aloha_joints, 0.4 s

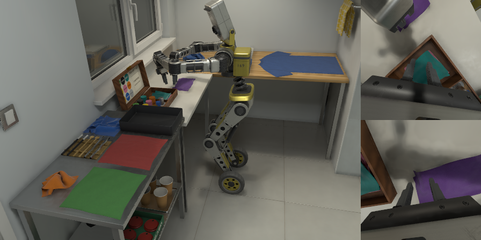R joints 80 20 -84 93 78 -92 72, 449 -39 63, 4 0 -100, 0 -100 0, 42. L joints 91 27 -90 80 101 -91 -91, 483 96 116, -14 -10 -99, -57 82 0, 28. Torso joints 357. Base. Camera -233 2149 959, 25 -84 -48, -96 -26 -5
[1.594, 0.463, -1.571, 1.401, 1.761, -1.586, -1.596, 0.26, 1.391, 0.354, -1.469, 1.616, 1.369, -1.602, 1.248, 0.38, 0.357, 0.000, 0.000, 0.000]

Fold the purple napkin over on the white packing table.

[1.592, 0.288, -1.577, 1.335, 1.749, -1.598, -1.705, 0.34, 1.385, 0.591, -1.459, 1.982, 1.314, -1.617, 1.372, 0.41, 0.355, 0.000, 0.000, 0.000]
